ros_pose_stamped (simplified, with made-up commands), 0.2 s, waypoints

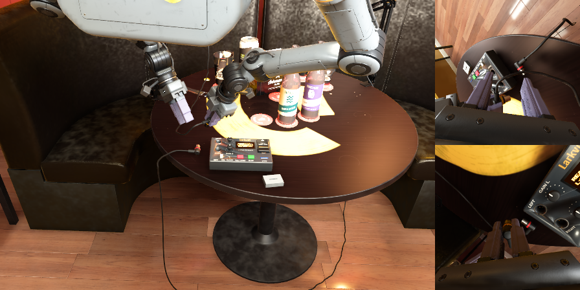R 369 4 871, 25 41 -88, -58 -66 -48, 17. L 329 82 883, -28 -51 -82, 60 58 -56, 50. Camera -668 -276 1510, 80 20 -57, 25 -97 1
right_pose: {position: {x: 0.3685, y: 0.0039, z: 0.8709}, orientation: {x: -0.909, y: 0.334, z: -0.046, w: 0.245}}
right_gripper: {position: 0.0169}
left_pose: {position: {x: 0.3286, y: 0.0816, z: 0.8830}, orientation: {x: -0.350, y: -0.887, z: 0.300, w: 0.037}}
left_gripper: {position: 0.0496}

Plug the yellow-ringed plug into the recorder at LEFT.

right_pose: {position: {x: 0.3608, y: -0.0111, z: 0.8638}, orientation: {x: -0.874, y: 0.464, z: -0.028, w: 0.143}}
right_gripper: {position: 0.0000}
left_pose: {position: {x: 0.3191, y: 0.0914, z: 0.8731}, orientation: {x: -0.466, y: -0.859, z: 0.210, w: 0.026}}
